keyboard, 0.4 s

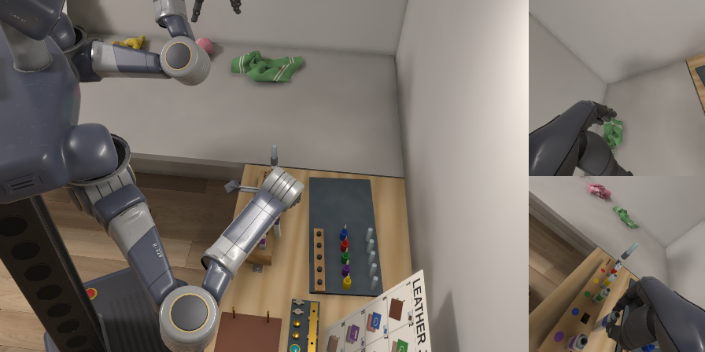R 31 924 770, 0 100 0, 12 0 99, 5, tips 15 33 124, 16 61 125, 7 45 62, -10 42 56, -22 41 51. L -124 660 1224, 0 100 0, -91 0 -40, 96, tips 15 12 123, 21 -106 124, 4 -106 125, -13 -107 122, -28 -104 102. Base. Camera 1041, 0 72 69, 100 0 0

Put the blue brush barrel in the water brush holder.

R> a20 r15 w2 x5
